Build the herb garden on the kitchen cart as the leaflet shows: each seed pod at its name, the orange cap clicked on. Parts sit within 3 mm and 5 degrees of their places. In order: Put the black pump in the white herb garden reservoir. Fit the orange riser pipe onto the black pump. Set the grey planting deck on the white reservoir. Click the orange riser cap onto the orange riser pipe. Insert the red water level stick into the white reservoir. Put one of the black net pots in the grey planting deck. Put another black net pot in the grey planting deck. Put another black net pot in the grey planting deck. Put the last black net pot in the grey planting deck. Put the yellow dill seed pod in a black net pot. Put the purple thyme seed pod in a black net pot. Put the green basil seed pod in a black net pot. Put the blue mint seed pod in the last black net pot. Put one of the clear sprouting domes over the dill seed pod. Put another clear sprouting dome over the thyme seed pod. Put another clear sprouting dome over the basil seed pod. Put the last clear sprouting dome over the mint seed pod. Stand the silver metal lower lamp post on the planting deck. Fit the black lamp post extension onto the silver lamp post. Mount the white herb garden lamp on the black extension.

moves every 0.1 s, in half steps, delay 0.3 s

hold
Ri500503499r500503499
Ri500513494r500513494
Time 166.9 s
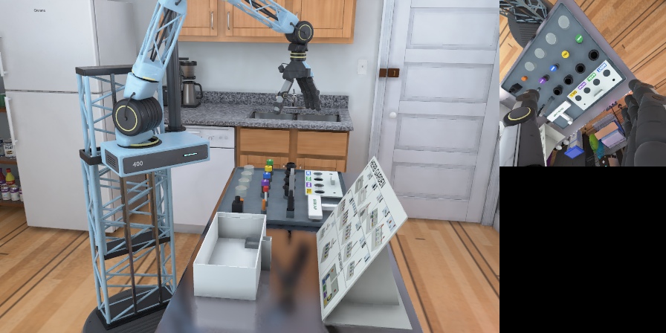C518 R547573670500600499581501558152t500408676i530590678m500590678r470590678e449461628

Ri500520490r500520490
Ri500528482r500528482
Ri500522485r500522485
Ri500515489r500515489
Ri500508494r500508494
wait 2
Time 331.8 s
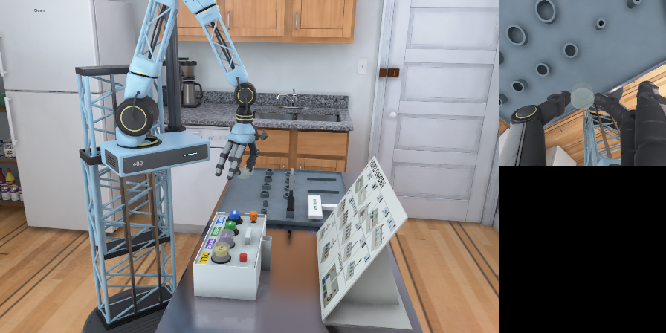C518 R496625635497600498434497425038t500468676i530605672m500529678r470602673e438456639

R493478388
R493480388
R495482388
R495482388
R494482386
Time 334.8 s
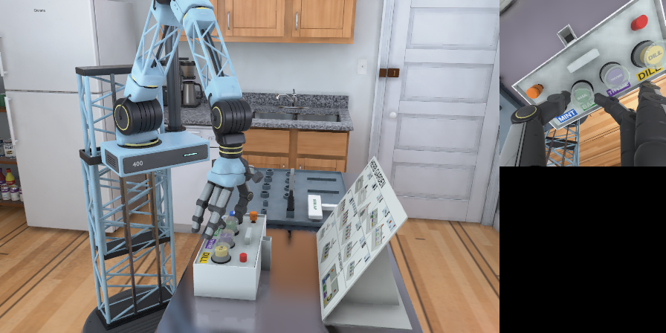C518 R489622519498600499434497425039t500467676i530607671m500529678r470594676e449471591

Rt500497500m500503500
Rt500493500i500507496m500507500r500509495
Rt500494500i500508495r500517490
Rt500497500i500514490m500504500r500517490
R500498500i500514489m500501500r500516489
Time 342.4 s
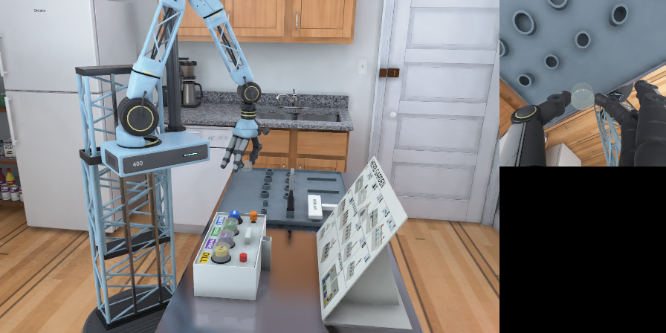C518 R499628665497600498434496425038t500468675i530599675m500530677r470603673e443459655

R493476388
R493478388
R491478387
R493480384
R495480385
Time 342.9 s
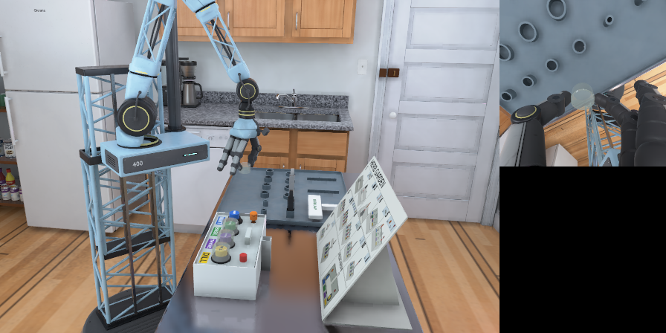C518 R498622640497600498434496425038t500468675i530598675m500530677r470603673e436456643

R495482385
R495482385
R493484384
R495486385
R495488385
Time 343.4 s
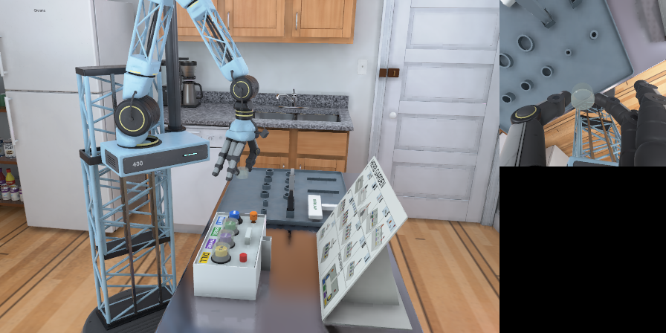C518 R496617611497600498434497425038t500468675i530598675m500530677r470603673e432455635

R495486385
R493488384
R493490384
R493492384
R493494384
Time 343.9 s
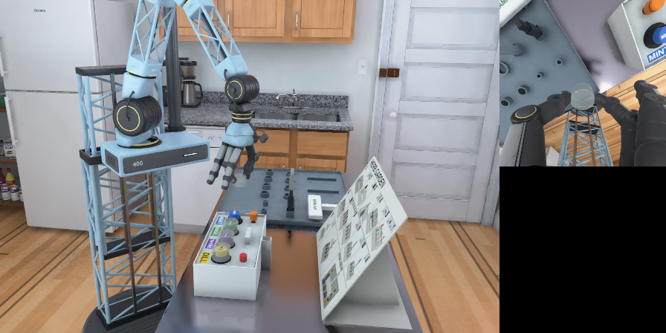C518 R494613581497600498434497425038t500468675i530598675m500530677r470603673e434456627

R494500386
R494506389
R494514409
R496520435
R498518466
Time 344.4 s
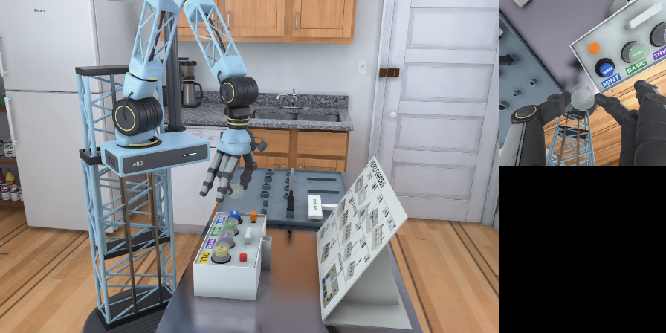C518 R492611551497600498434497425038t500468675i530598675m500530677r470603673e442460615

hold
hold
hold
R502504501498502499500
R502512501
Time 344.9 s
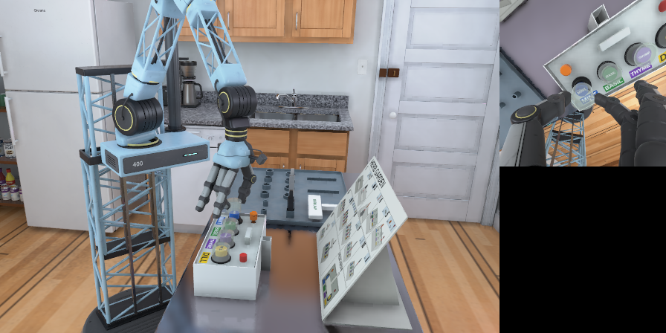C518 R491615536496600498434496425038t500468675i530598675m500530677r470603673e447465606

R499530502
R499544502t500509498m500488497r500504498
R500536500t500503499m500496499r500501499
R500518500t500499500m500501500r500501500
Rr500499501
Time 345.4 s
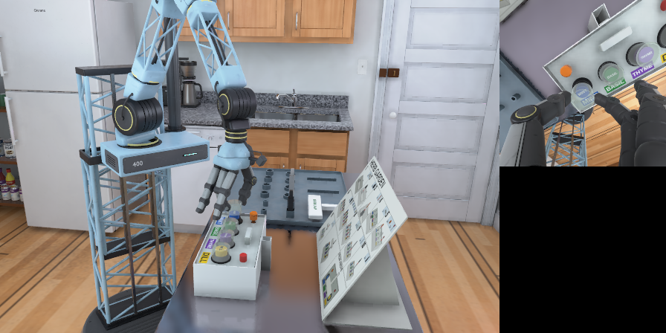C518 R491618536497600497433496426038t500468675i530598675m500530677r470603673e448465605

Rt500499500r500496503
Rt500499500m500500499
Rt500496500i500503498m500503500r500502499
Rt500494500i500511494m500505500r500510494
Ri500515491m500505501r500512492
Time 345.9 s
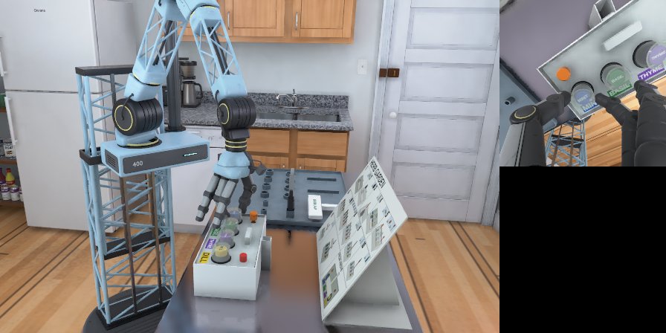C518 R491623536497600498433496426042t500467675i530598675m500532678r470604673e451467603

Ri500515490r500516489
R500498500i500510493r500510493
R500482500i500509492r500511491
R500460500t500500501i500510492m500499500r500509492
R509446511500496500500t500504501m500495500
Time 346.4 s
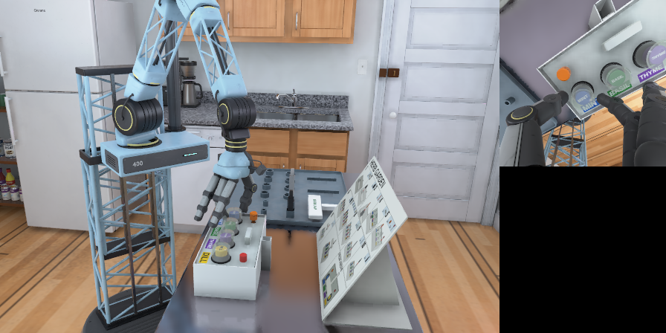C518 R491623536497600497433496426052t500462675i530612668m500537678r470611668e451467603

R519448529500492500500t500508500m500492500
R534456552499488502500t500505500m500495500
R547462571499482502500t500505500m500495500r500504496
R556470583500478500500t500505500m500496500
R558474587502478501500t500503499i500499501m500495499r500503497
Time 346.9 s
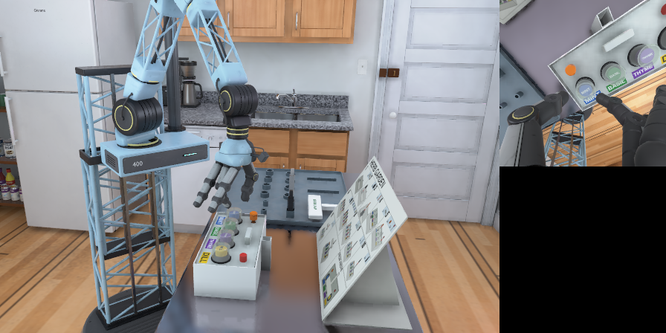C518 R493613539497600497435496424046t500464676i530624657m500533678r470621661e446464609

R558480587502478501500t500501500i500500499m500499500r500504496
R561484589500476500500t500501500i500499500m500499500
R560488588500476500500t500505499i500498501m500494498r500503497
R560490588500478500500t500502500i500501499m500499500r500505496
R560492588500478500500t500503499i500500501m500496499r500504496
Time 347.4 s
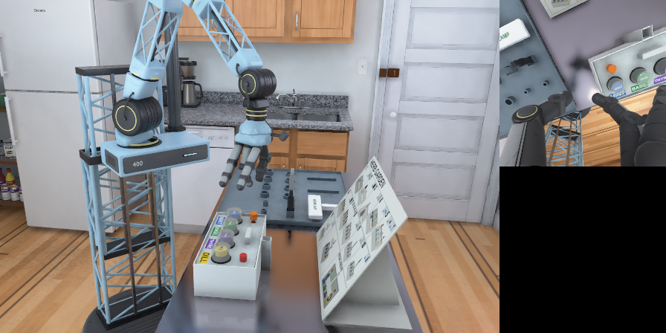C518 R507605559497600496450495414034t500470676i530624657m500527678r470620661e443460619

R560494591500478500500t500499500i500502499m500503501r500505496
R558498590500478500500t500499501m500502501r500505496
R558502590500478500500t500499501
R558508587500478500500r500503497
R555516584502478501500
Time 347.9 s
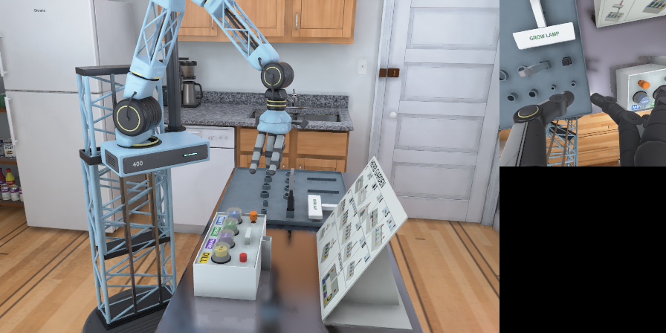C518 R523603582498600494469494405029t500472675i530625657m500524677r470620661e445460626

R543524566500484500500
R528530543501490498500
R513522519
hold
hold
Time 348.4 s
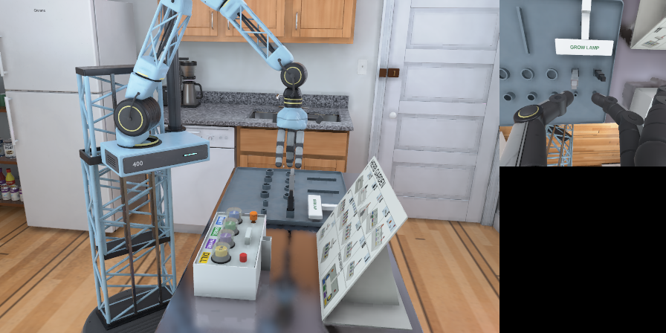C518 R537606603498600493487493401032t500471676i530625657m500526678r470624657e453462631

hold
hold
hold
hold
R498500499
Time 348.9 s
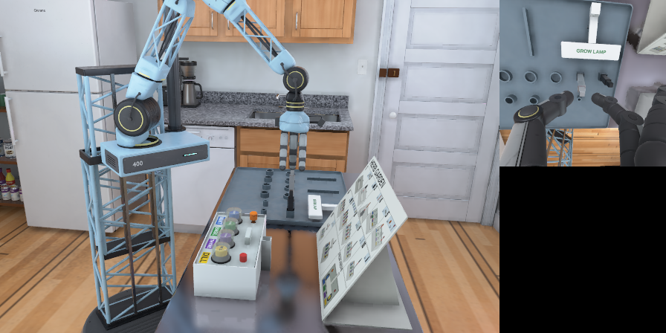C518 R539609606499600494489494401032t500471676i530625657m500526678r470625657e455463632

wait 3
R500512500t500503500m500498500
R500526500499498502500t500504499i500499501m500495499r500499501
R500538500t500502500m500499500r500501500
R500542500t500503499m500496499r500499501
R498540499t500500501m500501500r500500499
R500534500t500500501r500499500
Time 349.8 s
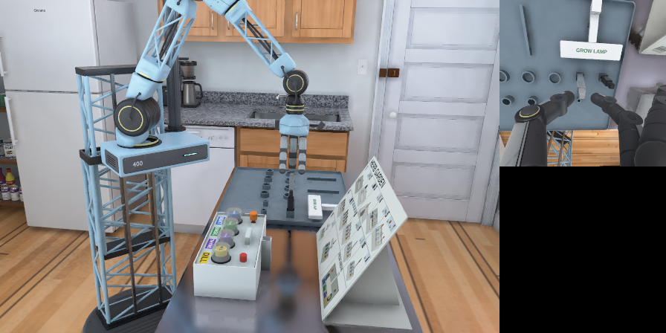C518 R539612606498600494490493401027t500473676i530625657m500524678r470624657e457464631

R500524500t500499500i500500499r500503497
R499514502t500502500m500499501r500504497
R500506500t500506500m500495501
R500504500m500492500
Rt500505500m500494500
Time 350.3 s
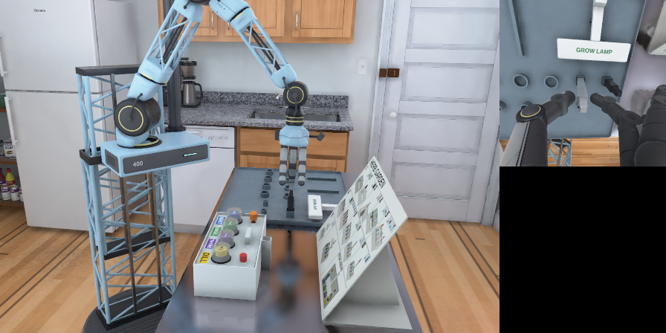C518 R539621606498600493490493401027t500474676i530623659m500524678r470621661e463468631

Rt500506500m500494500
Rt500505498i500505496m500494498
Rt500513494i500502498m500480491r500496503
R500496500t500519491i500497502m500469484r500493506
R498474499t500517492i500493506m500473486r500493506
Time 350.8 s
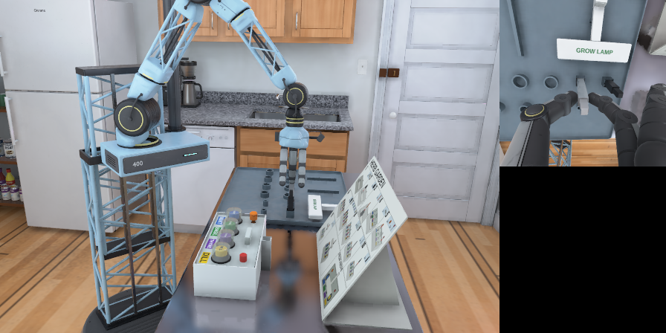C518 R539622606498600493490493401015t500480677i530619662m500518679r470624657e464468631

R498446499t500518492i500493505m500472486r500492506
R496420495t500519492i500496503m500471486r500492506
R495408486i500496502m500470485r500492506
R489412460t500520492i500495503m500469485r500492505
R481424431r500492505
